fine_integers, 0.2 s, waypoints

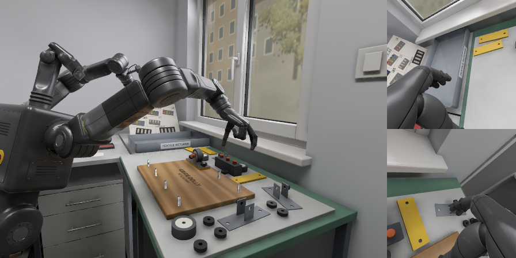R 476 -599 162, 0 0 -100, 8 -100 0, 92, tips 15 -7 125, 24 101 125, 6 101 125, -10 40 66, -21 39 60. L 497 -86 278, 0 0 -100, -100 0 0, 96, tips 15 12 123, 21 -106 124, 4 -106 125, -13 -107 122, -28 -104 102. Base. Camera -258 -816 335, 86 48 -15, 49 -87 2
47560,-59868,16208,-31363,-1203,57,9234,1523,-658,12453,2409,10063,12528,603,10089,12528,-991,3985,6618,-2106,3889,5985,49748,-8587,27800,-22228,22199,42,9600,1507,1198,12309,2108,-10567,12423,399,-10622,12529,-1253,-10688,12155,-2815,-10439,10221,0,0,0

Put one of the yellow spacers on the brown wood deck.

50051,-62336,12391,-31116,4078,14,9177,1513,-579,12456,2414,10057,12531,604,10069,12530,-995,4016,6612,-2142,3908,6012,49717,-8588,27809,-22236,22213,28,9600,1507,1198,12309,2108,-10567,12423,399,-10622,12529,-1253,-10688,12155,-2815,-10439,10221,2,33,0
